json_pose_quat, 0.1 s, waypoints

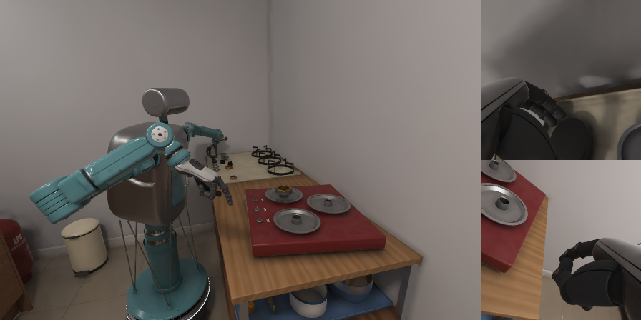R 403 -440 233, 0 0 -100, 99 -17 0, 0, tips 32 78 95, 29 110 121, 5 40 64. L 148 828 22, 0 0 -100, 82 -57 0, 65, tips 15 -7 125, 21 -87 125, 4 -88 125. Base. Camera 557 -1001 529, -9 95 -29, 100 8 -5
{"right": {"position": [0.403, -0.440, 0.233], "rotation": [0.001, 0.763, 0.646, 0.001], "gripper": 0.000, "thumb": [0.032, 0.078, 0.095], "index": [0.029, 0.110, 0.121], "middle": [0.005, 0.040, 0.064]}, "left": {"position": [0.148, 0.828, 0.022], "rotation": [0.001, -0.885, -0.465, 0.000], "gripper": 0.065, "thumb": [0.015, -0.007, 0.125], "index": [0.021, -0.087, 0.125], "middle": [0.004, -0.088, 0.125]}, "base": [0.000, 0.000, 0.000]}

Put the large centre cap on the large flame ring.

{"right": {"rotation": [0.001, 0.763, 0.647, -0.001]}, "left": {"position": [0.147, 0.828, 0.022], "gripper": 0.056, "thumb": [0.015, -0.011, 0.125], "index": [0.021, -0.081, 0.125], "middle": [0.004, -0.082, 0.125]}}
